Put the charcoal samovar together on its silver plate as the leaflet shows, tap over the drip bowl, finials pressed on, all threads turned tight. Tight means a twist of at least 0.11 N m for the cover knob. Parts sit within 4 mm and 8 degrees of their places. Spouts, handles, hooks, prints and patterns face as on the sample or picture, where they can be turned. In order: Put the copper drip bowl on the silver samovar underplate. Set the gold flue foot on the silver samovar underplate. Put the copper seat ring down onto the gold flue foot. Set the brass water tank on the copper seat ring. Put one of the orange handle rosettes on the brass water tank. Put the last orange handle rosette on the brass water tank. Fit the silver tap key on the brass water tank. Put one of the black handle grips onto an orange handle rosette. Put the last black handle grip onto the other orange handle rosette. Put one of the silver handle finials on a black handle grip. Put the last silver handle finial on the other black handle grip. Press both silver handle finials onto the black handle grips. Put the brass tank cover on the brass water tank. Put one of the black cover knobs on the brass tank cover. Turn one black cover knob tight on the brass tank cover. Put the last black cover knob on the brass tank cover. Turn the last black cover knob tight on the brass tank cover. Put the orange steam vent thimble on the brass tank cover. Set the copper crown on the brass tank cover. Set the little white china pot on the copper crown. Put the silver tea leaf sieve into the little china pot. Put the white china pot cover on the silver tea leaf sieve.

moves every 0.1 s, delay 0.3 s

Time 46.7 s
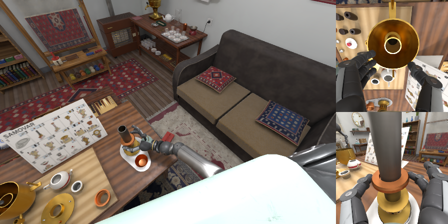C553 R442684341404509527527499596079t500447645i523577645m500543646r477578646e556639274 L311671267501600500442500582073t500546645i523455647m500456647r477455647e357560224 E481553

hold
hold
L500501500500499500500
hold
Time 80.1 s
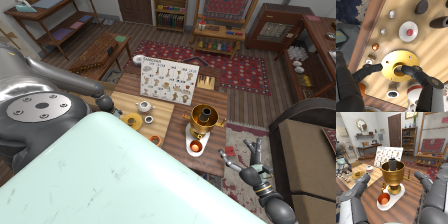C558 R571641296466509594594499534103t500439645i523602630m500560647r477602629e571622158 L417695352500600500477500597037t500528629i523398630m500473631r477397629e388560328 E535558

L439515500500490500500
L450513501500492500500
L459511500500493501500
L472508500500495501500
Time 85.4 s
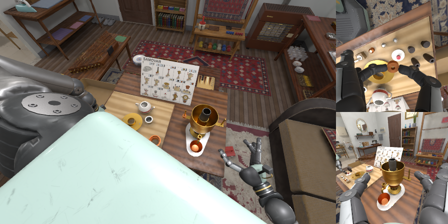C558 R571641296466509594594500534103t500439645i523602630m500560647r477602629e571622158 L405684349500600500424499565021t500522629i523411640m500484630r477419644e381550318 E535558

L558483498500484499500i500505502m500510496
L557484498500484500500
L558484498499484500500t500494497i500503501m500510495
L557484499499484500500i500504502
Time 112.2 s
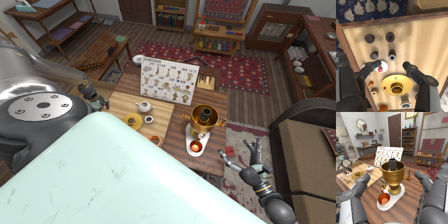C558 R571641296466509594594499534103t500439645i523602630m500560647r477602629e571622158 L391694374500600500542500591049t500534645i523400631m500467647r477398629e391562331 E535558

hold
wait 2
L500508501t500497500i500498498m500504500
L500515501t500493500m500507500
L500523501t500490500m500510500
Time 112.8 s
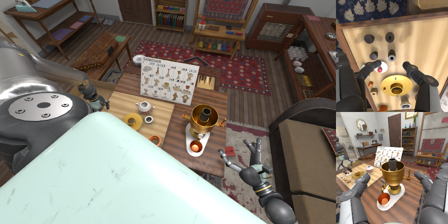C558 R571641296466509594594499534103t500439645i523602630m500560647r477602629e571622158 L391695374500600500542500591049t500534645i523400631m500467647r477398629e391562331 E535558

L499527500t500488500m500511500
L499523501t500488500i500497497m500512500
L499515501t500488500m500512500
L499508501t500498500m500504499
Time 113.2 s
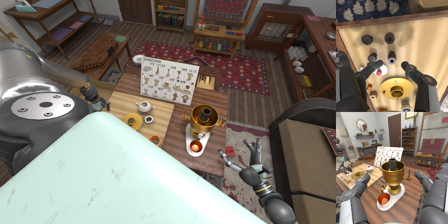C558 R571641296466509594594499534103t500439645i523602630m500560647r477602629e571622158 L391700374500600500542500591038t500529645i523401632m500473647r477398629e394565334 E535558

Lt500496498i500498499m500509496r500503503
L500503501t500492496i500502501m500515493r500506505
Lt500490496i500505504m500516493r500506505
Lt500489496i500506505m500516494r500506505
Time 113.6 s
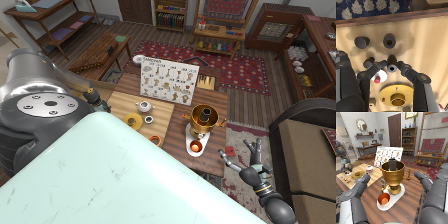C558 R571641296466509594594500534103t500439645i523602630m500560647r477602629e571622158 L391706374500600500542500591020t500520645i523401632m500482648r477398629e398570336 E535558

Li500506505r500506505
L500501501i500507505r500507505
L500497501i500505503r500506505
L500492501
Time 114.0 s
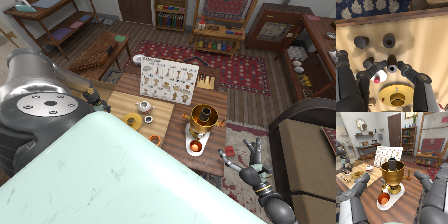C558 R571641296466509594594499534103t500439645i523602630m500560647r477602629e571622158 L391707374500600500542500591019t500520644i523404635m500483646r477403634e398570336 E535558

L506484500i500503502r500503502
L514477499i500505503r500501501
L528477497
L542480495
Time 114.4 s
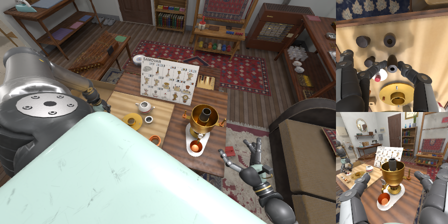C558 R571641296466509594594499534103t500439645i523602630m500560647r477602629e571622158 L391704374500600500542500591019t500520644i523411640m500483646r477410639e397568335 E535558

L552480493
L556479493i500502501
L556479493
L556480493
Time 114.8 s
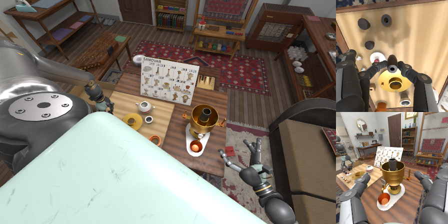C558 R571641296466509594594499534103t500439645i523602630m500560647r477602629e571622158 L403694372500600500542500591019t500520644i523416643m500483646r477412640e392561331 E535558

L557480492
L557479493
L556479493i500502501
L555479493
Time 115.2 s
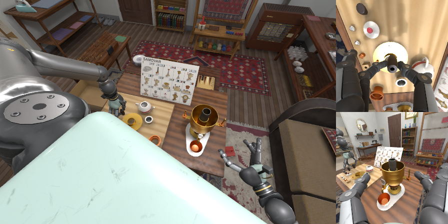C558 R571641296466509594594500534103t500439645i523602630m500560647r477602629e571622158 L428684369500600501542500591019t500520644i523417643m500483646r477411640e392560332 E535558

L555480492
L556480493499500500500e529500523
L555480493e533498524
L556478493e538497524
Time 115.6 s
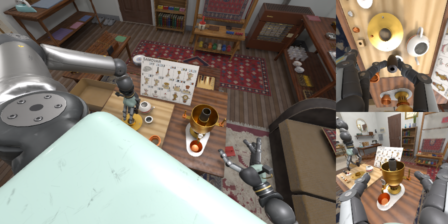C558 R571641296466509594594500534103t500439645i523602630m500560647r477602629e571622158 L453674365500600501542499591019t500520644i523418644m500483646r477411640e398561338 E535558

L555479492
L555479493
L555479493e551486521
L555479493e554475519
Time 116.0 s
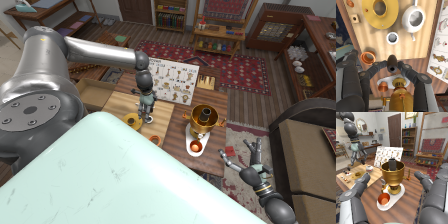C558 R571641296466509594594500534103t500439645i523602630m500560647r477602629e571622158 L478663362500600500542500591019t500520644i523419644m500483646r477411640e413561349 E535558

Re501499500 L553480493e556469514
L551481493e554471508
L543483494e547474503
L533487496500500500500e535480501
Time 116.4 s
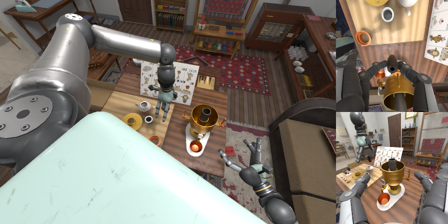C558 R571640296466509594594500534103t500439645i523602630m500560647r477602629e571622158 L503653358500600500542500591019t500520644i523419644m500483646r477411640e434556358 E535558

L521491498e524487499
L513495499
L505498499
hold
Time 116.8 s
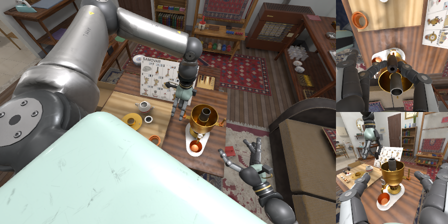C558 R571641296466509594594500534103t500439645i523602630m500560647r477602629e570622158 L522646355500600500542500591019t500520644i523419644m500483646r477411640e454547360 E535558

hold
hold
hold
hold
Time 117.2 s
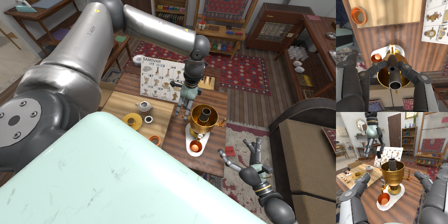C558 R571641296466509594594500534103t500439645i523602630m500560647r477602629e570622158 L526644355500600500542500591019t500520644i523419644m500483646r477411640e458545360 E535558

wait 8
L499500500
hold
hold
hold
L498508501
L498515501
L498518501
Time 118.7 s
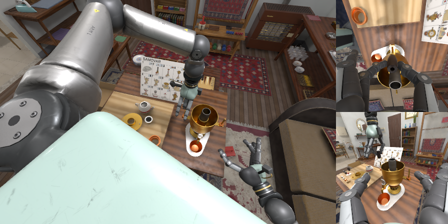C558 R571641296466509594594500534103t500439645i523602630m500560647r477602629e570622158 L526644354500600500542500591019t500520644i523419644m500483646r477411640e458545360 E535558

L499519501
L499521501
L499524501500500500500
L499528500
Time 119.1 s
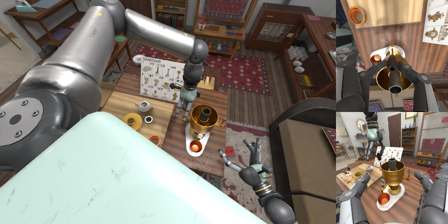C558 R571641296466509594594500534103t500439645i523602630m500560647r477602629e570622158 L526648355500600500542500591019t500520644i523419644m500483646r477411640e459548360 E535558

L499529500
L500523500
L499515500
L499507501
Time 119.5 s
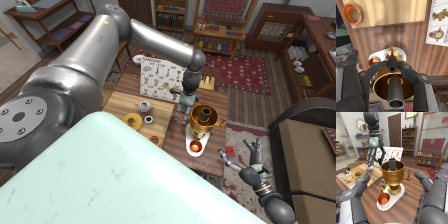C558 R571641296466509594594500534103t500439645i523602630m500560647r477602629e570622158 L526659355500600500542500591019t500520644i523419644m500483646r477411640e460554360 E535558

hold
hold
hold
L499501500t500495498m500508497
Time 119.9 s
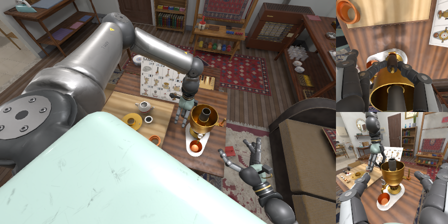C558 R571641296466509594594500534103t500439645i523602630m500560647r477602629e570622158 L526666355500600500542500591019t500520644i523419644m500483646r477411640e462558360 E535558

L499502500t500501500m500501500
Lm500499500
hold
Lt500501500m500499500
L498502501
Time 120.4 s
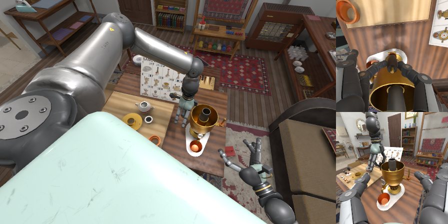C558 R571641296466509594594500534103t500439645i523602630m500560647r477602629e570622158 L526666355500600500542500591021t500521645i523419644m500482647r477411640e462558360 E535558

L492503501t500505500i500499499m500495500r500499499
L483504502500499500500t500509500i500489493m500491500r500493495
L469507505500498500500t500511500i500484490m500488500r500490492
L456510507500497500500t500510500i500485490m500490500e462495500
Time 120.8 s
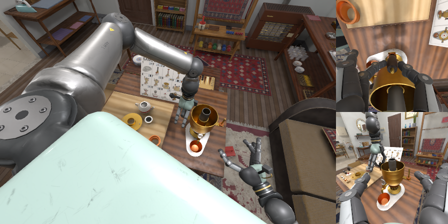C558 R571641296466509594594500534103t500439645i523602630m500560647r477602629e570622158 L525666355500600500542500591024t500522645i523419644m500481647r477411640e462558360 E535558

L446512508500496499500t500506500i500489492e452496497
L440512509500496499500i500493494e445497493
L437513510499496500500e443497489
L438514510499496500500i500497498e445498485
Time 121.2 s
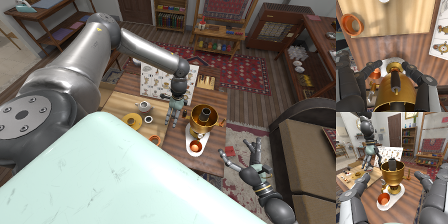C558 R571641296466509594594500534103t500439645i523602630m500560647r477602629e570622158 L510669357500600500539500592046t500533645i523404635m500469647r477405636e451558360 E535558

L438514509500496500500e448497482
L439514509500496500500e447501477
L440514510500496500500e450504474
L438513511500495500500i500499499e455499473
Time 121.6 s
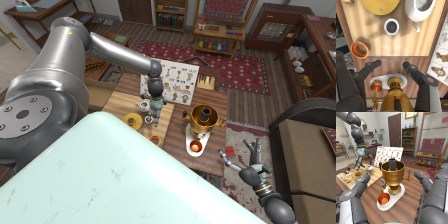C558 R571641296466509594594500534103t500439645i523602630m500560647r477602629e571622158 L483674361500600500533500594049t500534645i523397629m500467647r477406636e427559355 E535558

L438513511500495500500i500498498
L439514511500496500500
L437515510500496500500
L439514511501496500500
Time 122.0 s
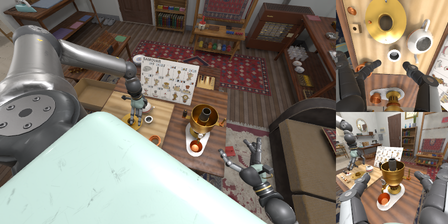C558 R571640296466509594594500534103t500439645i523602630m500560647r477602629e571622158 L456679366500600500526500596049t500534645i523399631m500467647r477406636e407560345 E535558

L438514511501496500500
L438514511500496500500
L439514511500496500500
L438515511500495500500
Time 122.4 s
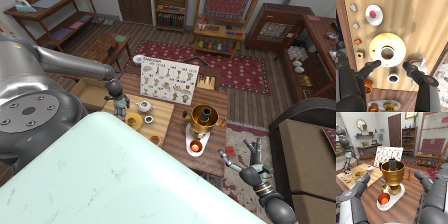C558 R571640296466509594594500534103t500439645i523602630m500560647r477602629e571622158 L428685370500600500521500598049t500534645i523399631m500467647r477406636e394559335 E535558

L438514511500496500500
L442513511500496500500
L451512510
L460510508501497501500
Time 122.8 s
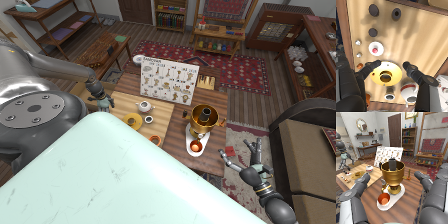C558 R571640296466509594594499534103t500439645i523602630m500560647r477602629e571622158 L401690374500600500514500599049t500534645i523399631m500467647r477406636e390559330 E535558

L472507506
L484505504500499500500
L492503502
hold
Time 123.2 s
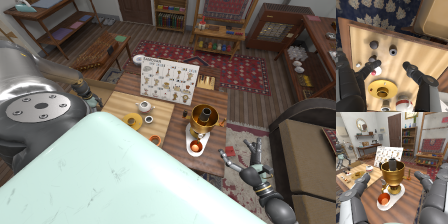C558 R571640296466509594594499534103t500439645i523602630m500560647r477602629e571622158 L381694377500600500509500600049t500534645i523399631m500467647r477406636e392562332 E535558

hold
hold
hold
hold
hold
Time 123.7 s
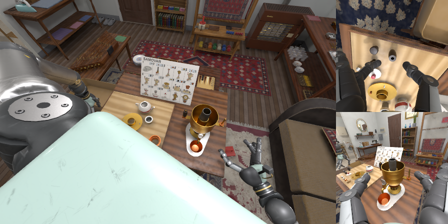C558 R571640296466509594594499534103t500439645i523602630m500560647r477602629e571622158 L378694378500600500509500600049t500534645i523399631m500467647r477406636e393564332 E535558

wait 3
L500503502
L500504502
hold
hold
L500503501
hold
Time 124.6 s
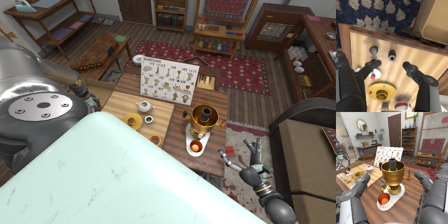C558 R571640296466509594594499534103t500439645i523602630m500560647r477602629e571622158 L378694378500600500509500600049t500534645i523399631m500467647r477406636e393564332 E535558

L500503502t500499500i500498498m500502500r500492493
L500508502t500495500m500506500
L500515501t500492500m500509500
L500522500t500489500m500511500
L500526501t500488500m500511500
L500523501t500488500m500511500
